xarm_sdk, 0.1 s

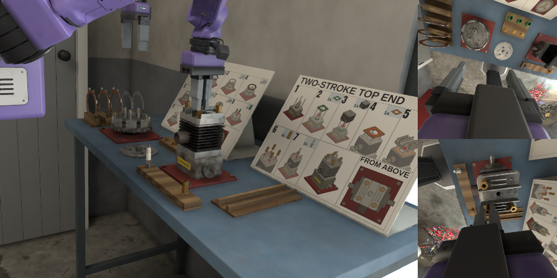R 484 -149 195, 0 1 -100, 100 1 0, 12. L 487 204 304, 0 0 -100, 0 -100 0, 94. Base. Camera -61 -867 371, 61 75 -28, 79 -61 8
right.set_servo_cartesian([483.7, -149.5, 195.2, 179.8, -0.3, 90.3])
right.set_gripper_position(109)
left.set_servo_cartesian([487.5, 204.2, 303.6, 179.9, 0.0, -0.1])
left.set_gripper_position(850)
base.move(0.0, 0.0, 0.0)

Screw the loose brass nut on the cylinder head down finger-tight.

right.set_servo_cartesian([483.2, -150.3, 195.1, 179.8, -0.3, 51.8])
right.set_gripper_position(1)
left.set_servo_cartesian([487.8, 203.6, 303.8, 180.0, -0.1, -0.1])
base.move(-0.1, 0.1, 0.0)
